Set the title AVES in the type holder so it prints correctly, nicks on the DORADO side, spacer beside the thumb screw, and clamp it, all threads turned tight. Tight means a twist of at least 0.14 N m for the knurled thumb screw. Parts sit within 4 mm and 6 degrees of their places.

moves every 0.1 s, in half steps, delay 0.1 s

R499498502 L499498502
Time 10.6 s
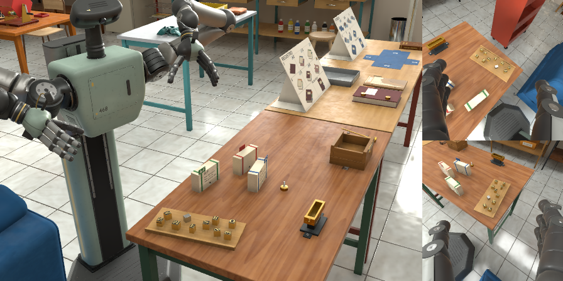C527 R400643537582557507514493401126t500425645i523574647m500574647r477574647e283592589 L481624606507566425402491483126t500576645i523426647m500426647r477426647e511604721

Li500498499r500498499
Li500490495r500490495
L497500503i500486493r500486493
Li500480489r500480489
Li500485491r500485491
Li500487491r500487491
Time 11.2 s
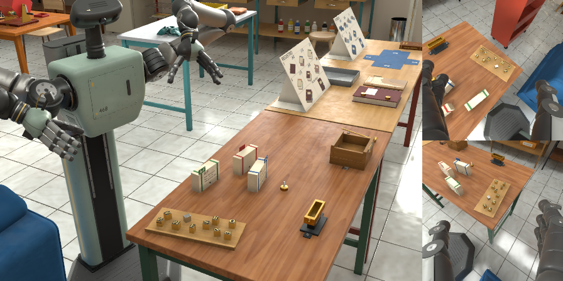C527 R400643537582557507514493401126t500425645i523574647m500574647r477574647e283592589 L481625606507566425402491483126t500576645i523407637m500426647r477407637e511604721

Li500491492r500491492
hold
Li500496497r500496497
L497512487502498501500t500496500m500504500
L495534465504496501500t500493500m500508500
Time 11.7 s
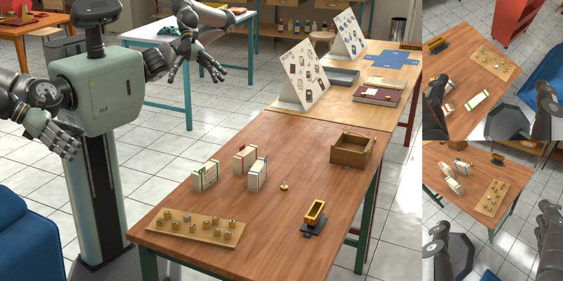C527 R400643538582557507514493401126t500425645i523574647m500574647r477574647e283592589 L481626605508566426402491482126t500575645i523397629m500427647r477397629e511603719

L493556442508494502500t500490500m500510500
R498500499 L491570425510492503500t500489500m500510500
L487582418512488503500t500491500m500510500
L482586421512488503500t500492500m500511500e508472376
L475590429512488503500t500494500m500511500e500480376
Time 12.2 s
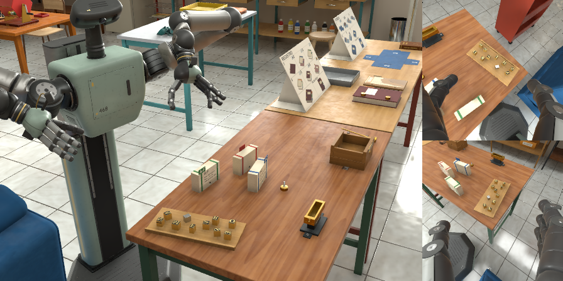C527 R400643537582557507514493401126t500425645i523574647m500574647r477574647e283592589 L479646585511574434404491473100t500561646i523397629m500443647r477397629e515596692

L470592440512488503500t500494500m500511500e490490373
L463598451512486501500t500494499m500511500
L457600460512486501500t500493499m500511500
L454602463512486501500t500492499m500512500
L452602462514486502500t500491500m500512500e453506374
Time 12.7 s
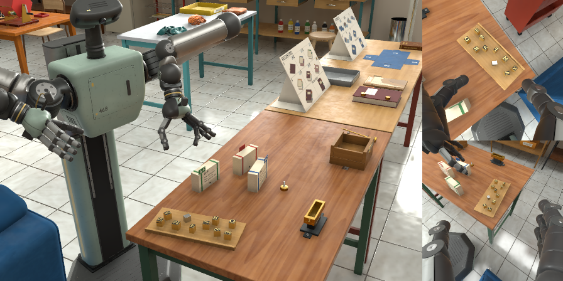C527 R399643537582557507514493401126t500425645i523574647m500574647r477574647e283592590 L469673572518582445408493460075t500552645i523397629m500459647r477397629e511597657

L455602459512486501500t500491500m500512500e441502381
L460598454511486499500t500491500m500512500e442524385
L463598451513488499500t500491500m500512500e446548392
L467596446512488501500t500491500m500506500e445558403
L474586456508490500500t500490500m500505500
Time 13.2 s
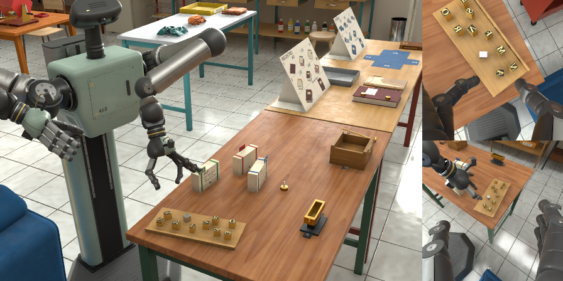C527 R399643537582557507514493401126t500425645i523574647m500574647r477574647e283592590 L458701558524588458414499449047t500540645i523397629m500476647r477397629e495605627

L484568475504494499500t500489500
L492544492t500488500
L498516499t500494500m500502500
Lt500494499i500501501m500510497r500501501
Lt500498500i500501500m500500499r500501500
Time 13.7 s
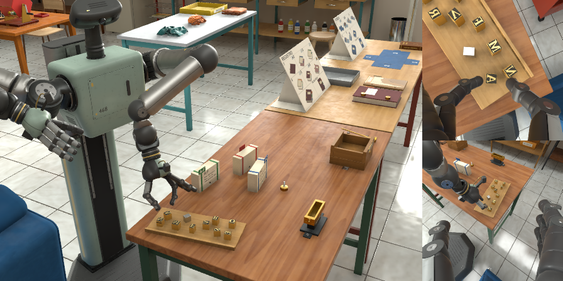C527 R399643537582557507514493401126t500425645i523574647m500574647r477574647e283592590 L456712554525588461416500446031t500529645i523397629m500480646r477397629e491612620

Lt500495500m500498500
Lt500495499m500502499
Lt500491497i500501501m500512496r500501501
L501496504t500499500i500496496m500499501r500496496
Lt500500501i500497498m500494502r500497498
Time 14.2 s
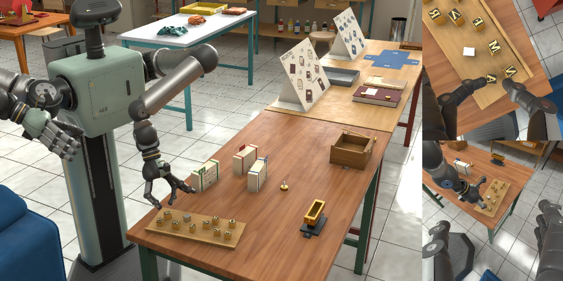C527 R399643537582557507514493401126t500425645i523574647m500574647r477574647e283592590 L456711554525588460416500446017t500521643i523402633m500487644r477402633e491612620

Li500496496r500496496
L499498504i500496496r500496496
Li500497497r500497497
L499504504t500499500m500501500
L499524504t500496499i500502502m500506499r500502502
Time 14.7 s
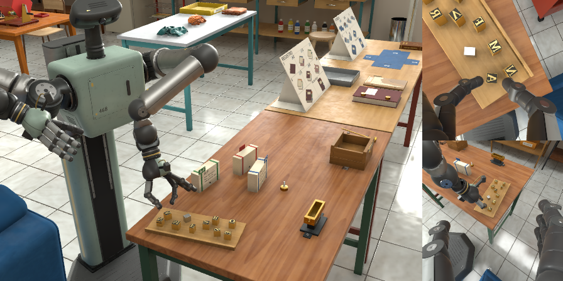C527 R399643537582557507514493401126t500425645i523574647m500574647r477574647e283592590 L456712555525588460416500446027t500523645i523398629m500479647r477398629e491612620

L500542506t500499500i500499500m500501500r500499500
L501540504
L499530502
L499514502
L499504504
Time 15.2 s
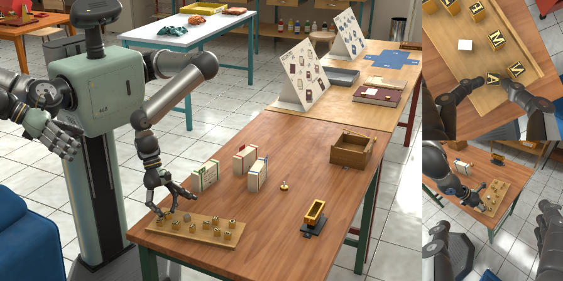C527 R399643537582557507514493401126t500425645i523574647m500574647r477574647e283592590 L456720555525588460416500446024t500522645i523399630m500480646r477399630e491618618

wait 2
Lt500498500m500502500
Lt500497499i500499499m500504499r500499499
Lt500494498i500501501m500509497r500501501
Lt500499500i500499499m500501500r500499499
Lt500496499i500499499m500505499r500499499
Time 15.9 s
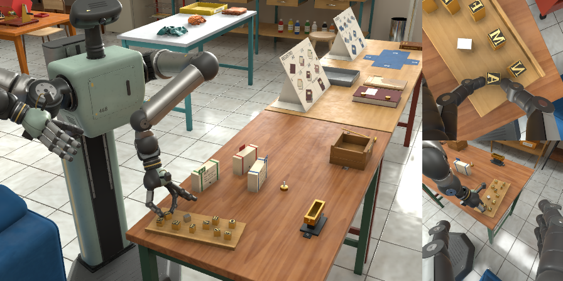C527 R399643537582557507514493401126t500425645i523574647m500574647r477574647e283592590 L456721555525588460416500446018t500520644i523400631m500484645r477400631e491618618

Lt500492498i500502502m500510497r500502502
L499492502t500490497i500506505m500514495r500506505
L501464502i500508506r500508506
L504436499t500490497i500507506m500515495r500507506
L508428492i500506504r500506504
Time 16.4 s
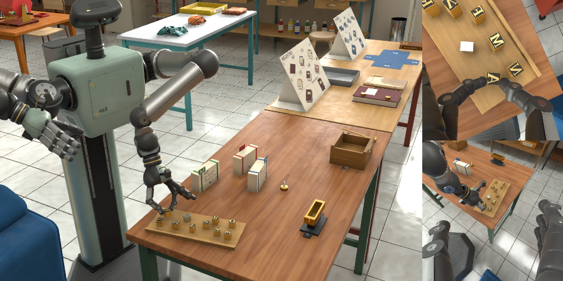C527 R399643537582557508514493401126t500425645i523574647m500574647r477574647e283592590 L457714555525588460416500446016t500518644i523407637m500484646r477407637e491613620

L513440489i500505503r500505503
L510464492i500503502m500515494r500503502
hold
hold
Lt500491497m500513495
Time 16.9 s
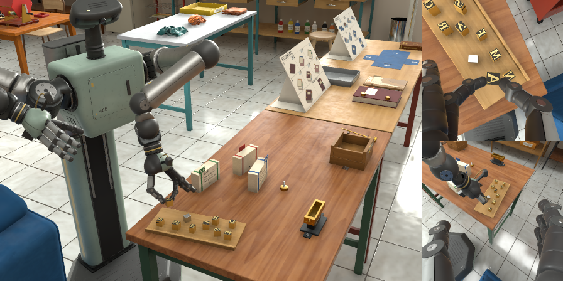C527 R399643537582557507514493401126t500425645i523574647m500574647r477574647e283592590 L458706553525588461416500446016t500518645i523414642m500484646r477414642e492609622

Lt500492497
hold
R499494504 L501494504
R499482504e501484498 L501482504e498478499
R499466504e501466496 L499464502e496462499
R501452504e501456496 L499450502e498454499
R501446504e501456498 L499446502e499454502
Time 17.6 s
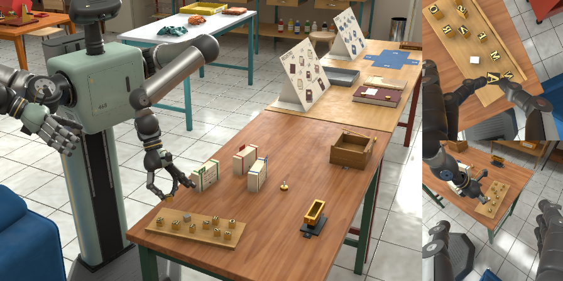C527 R399637537582557507514493401126t500425645i523574647m500574647r477574647e283586590 L458699553525588461416500446016t500518645i523413642m500484646r477413642e492602622

R499448502e501458498 L501450502e499456502
R499458502e501460496 L501458502e500460500
R501460502e501460496 L499458502e499460498
R501460504e501460496 L499460502e499462498
R499458504e501460498 L499458504e501462498
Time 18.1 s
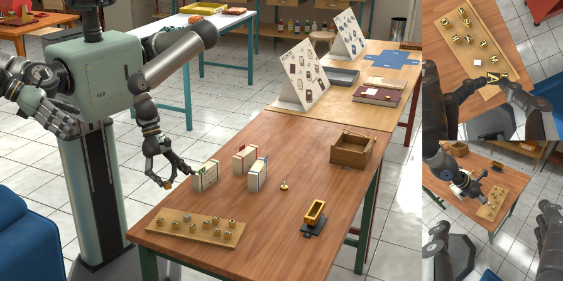C527 R399625537582557507514493401126t500425645i523574647m500574647r477574647e283575590 L458687553525588461416500446016t500518645i523413642m500484646r477413642e492590623

R499462504e501460496 L499462504e501462498
R499472504e500460494 L499472504e499470496
Le499486496
hold
hold
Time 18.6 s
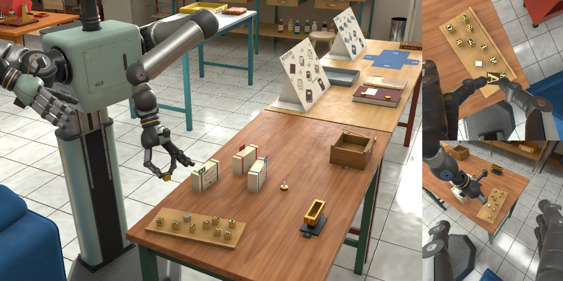C527 R399620537582557508514493401126t500425645i523574647m500574647r477574647e283568590 L458682553525588461416500446016t500518645i523413642m500484646r477413642e492584622

hold
hold
B501500500
B507503503
R501498502 B516507508
B527512513
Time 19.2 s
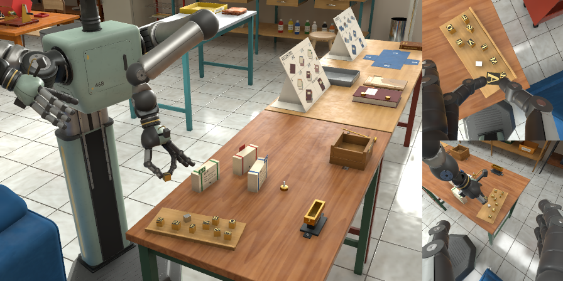C527 R401619537582557508514493401126t500425645i523574647m500574647r477574647e287568587 L460681553526588461416500446016t500518645i523413642m500484646r477413642e495584622

B538516517
B546520520
B551522523
B555524525
L497496503 B557525526
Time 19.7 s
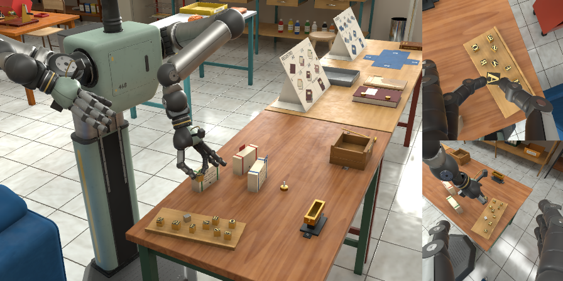C527 R435619530581557514522493403126t500425645i523574647m500574647r477574647e319568571 L492682550528588463420500440016t500518645i523413642m500484646r477413642e523584622

B555524525
B551522524
B546520522
B539517518
B530513514
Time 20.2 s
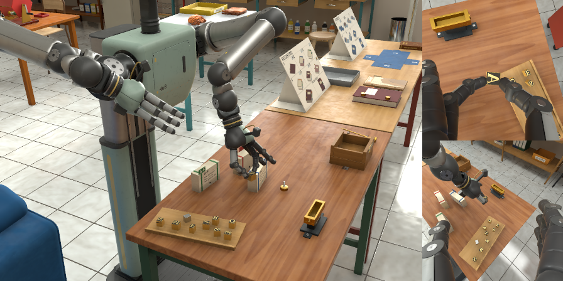C527 R475619525579557521530493405126t500425645i523574647m500574647r477574647e353568557 L530682550531588465426500433016t500518645i523413641m500484646r477413641e553584625

B519508509
hold
hold
hold
hold
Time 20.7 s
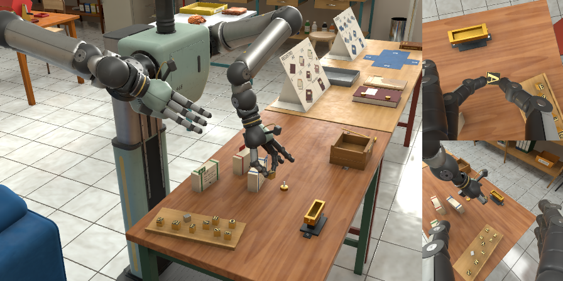C527 R483619525579557523532493406126t500425645i523574647m500574647r477574647e359568555 L538681551532588466427500431016t500518645i523413641m500484646r477413641e558584625

hold
hold
hold
hold
hold
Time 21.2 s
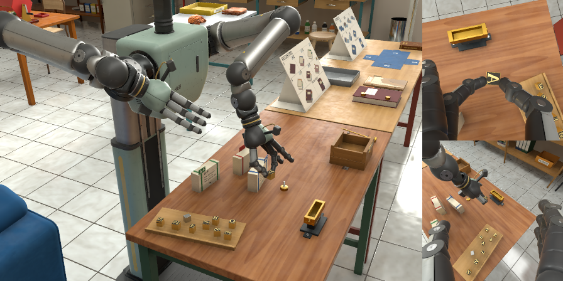C527 R484619524579557523532493406126t500425645i523574647m500574647r477574647e360568554 L539682551532588466427500431016t500518645i523413641m500484646r477413641e558584626

hold
L506500502494482509500
L514504502487464519500
L518504503481450526500
L520504503479440532500
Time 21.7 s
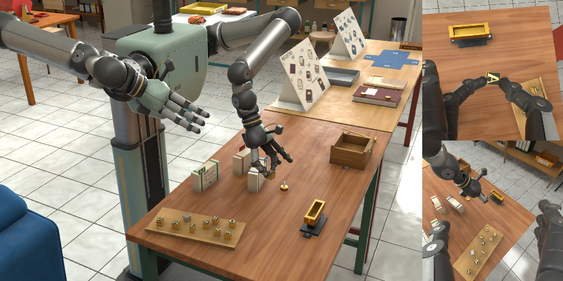C527 R483619524579557523532493406126t500425645i523574647m500574647r477574647e360568554 L540682551530589466441489420016t500518645i523413641m500484646r477413641e562588628

L520504503479436534500
L520506503479436534500
L520506501481436534500
L520506501482436535500
L520504501483436533500
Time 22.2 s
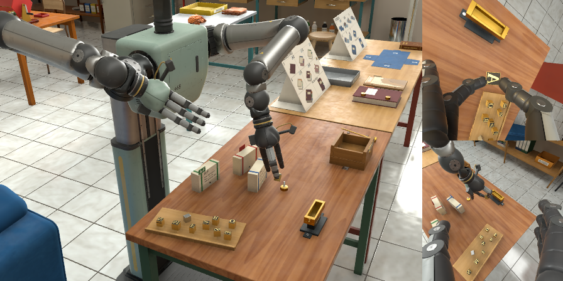C527 R483619525579557523532493406126t500425645i523574647m500574647r477574647e360568554 L546684551522591464503462407016t500518645i523413641m500484646r477413641e569597636

L522504504483434533500
L520504503484434535500
L520506503486434536500
L520506501489434534500e511526520
L520506501488434536500e511524522
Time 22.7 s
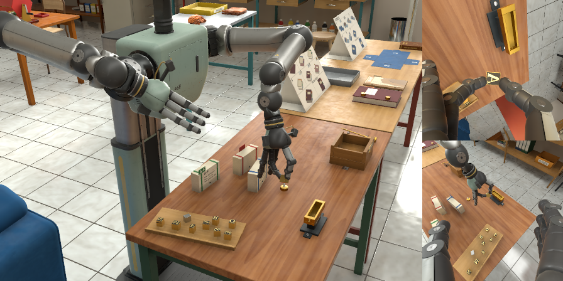C527 R484619525579557523532493406126t500425645i523574647m500574647r477574647e360568554 L551686550515592463567463436016t500518645i523413641m500484646r477413641e574606642

L520506501488434536500e511530522
L522504502491434535500
L522504504493434535500
L520506503492434537500
L520506501495436536500
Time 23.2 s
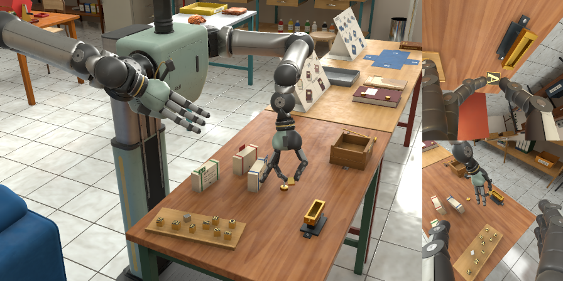C527 R484619524579557523532493406126t500425645i523574647m500574647r477574647e360568554 L557688550507592461599489493016t500518645i523413641m500484646r477413641e576614648

L520504501497434536500
L520504501497434536500
L520506503497434536500
L520506503498434537500
L520506501500434537500
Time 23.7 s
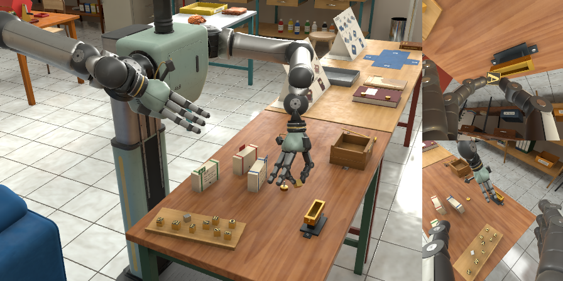C527 R484619524579557523532493406126t500425645i523574647m500574647r477574647e360568554 L563690550499592460582523552016t500518645i523413641m500484646r477413641e577622651

L520504501500434537500
L522504502502434538500
L522506504504434538500e498518501
L520506501505436536500e498512501
L520506501505436536500
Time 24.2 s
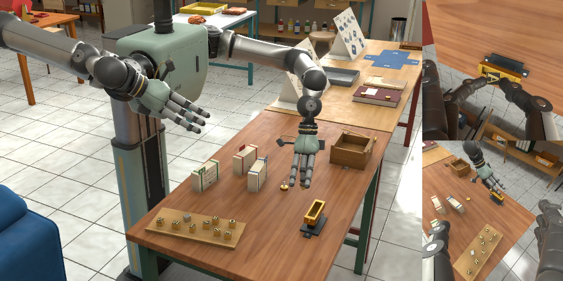C527 R484619524579557523532493406126t500425645i523574647m500574647r477574647e360568554 L568692550491591460524541588016t500518645i523413641m500484646r477413641e576628653

L520504501507434537500
L520506503509434537500e498508493
L520504501511434538500e498498491
L520504501511436538500e496504491
L518504501511436538500e496506491
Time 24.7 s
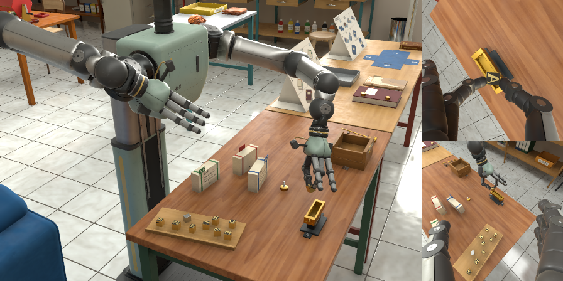C527 R484619525579557523532493406126t500425645i523574647m500574647r477574647e360568554 L574694549484590460455530584016t500518645i523413641m500484646r477413641e575630651

L518508503513436539500e500492494
L518510503513440537500e500486492
L515524504510456525500e498500491
L508536502504474516500
L503528503502488507500
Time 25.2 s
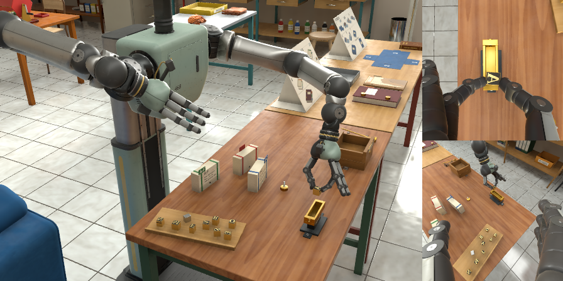C527 R483619524579557523532493406126t500425645i523574647m500574647r477574647e360568554 L578699549478589459415502552016t500518645i523413641m500484646r477413641e575631650

L501508502499496502500
hold
L497498503500500500500
L499498502
L502508501499500498500
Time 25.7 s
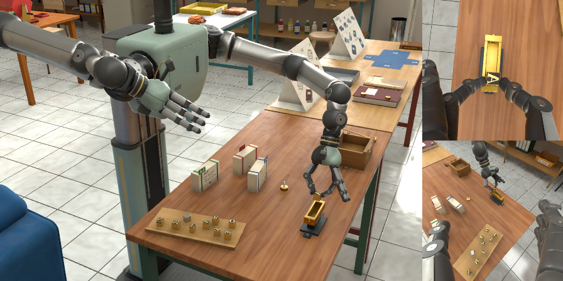C527 R483619525579557523532493406126t500425645i523574647m500574647r477574647e360568554 L579701549477588459413500549016t500518645i523413641m500484646r477413641e574632650

L502520501
L501522502499500498500
L501518504
L501516504
L500514506
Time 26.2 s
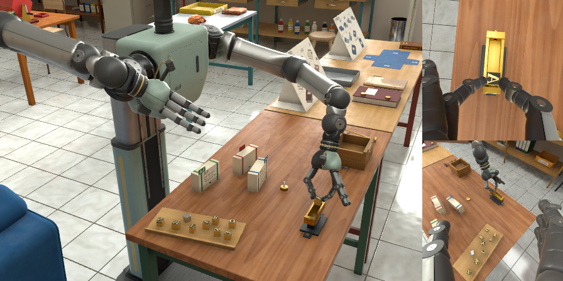C527 R484619524579557523532493406126t500425645i523574647m500574647r477574647e360568554 L579707549478588458413502549016t500518645i523413641m500484646r477413641e574635650

L500510506
L502506509
hold
Lm500514494
hold
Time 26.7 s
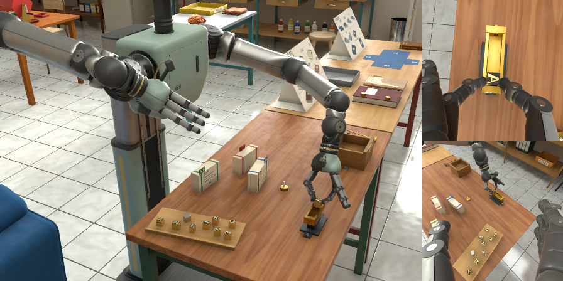C527 R483619525579557523532493406126t500425645i523574647m500574647r477574647e360568554 L580708549479588458413502549016t500518645i523413641m500484646r477413641e574636651

hold
Ri500502499r500502499
Ri500510496r500510496
Ri500517491r500517491
Ri500516491r500516491
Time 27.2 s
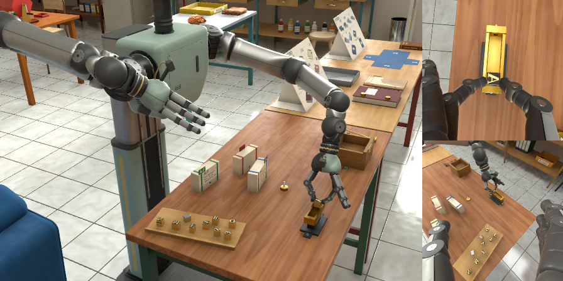C527 R483619524579557523532493406126t500425645i523582643m500574647r477582643e360568554 L580708549479588458413502549016t500518645i523413641m500485646r477413641e574636651

Ri500516490r500516490
Ri500515489r500515489
hold
hold
hold
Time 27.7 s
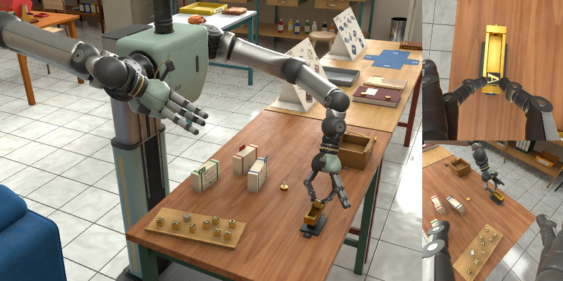C527 R483619524579557523532493406126t500424645i523601630m500574647r477601630e360568554 L580708549479588458413502549016t500518645i523413641m500485646r477413641e574636651

Lt500496499i500499499m500507498r500499499
Lt500501500i500499500m500501500r500499500
Lm500499500
Li500499499r500499499
Lt500501500m500499500
